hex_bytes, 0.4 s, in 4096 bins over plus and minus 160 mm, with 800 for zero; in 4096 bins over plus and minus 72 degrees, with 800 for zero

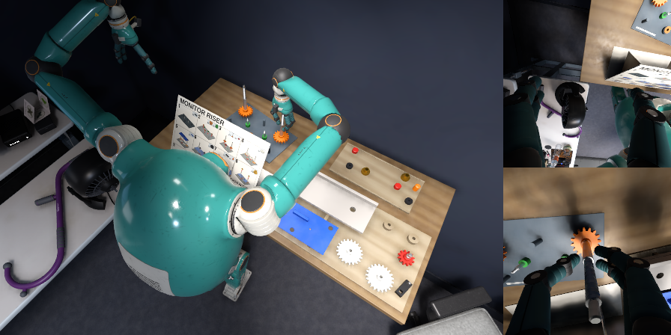R 100 924 800, 4 100 -3, 70 -5 -71, 22, tips 0 -19 145, 12 19 147, -12 20 147. L -430 660 869, 0 100 -1, 88 -1 -48, 126, tips 0 75 145, 12 -74 147, -12 -74 147. Base. Camera 1876, -2 84 54, 100 3 0

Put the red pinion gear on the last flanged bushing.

80380D711800800800D5E800800800800800800800800800800800800800800800000800800800800800800800800800800800800
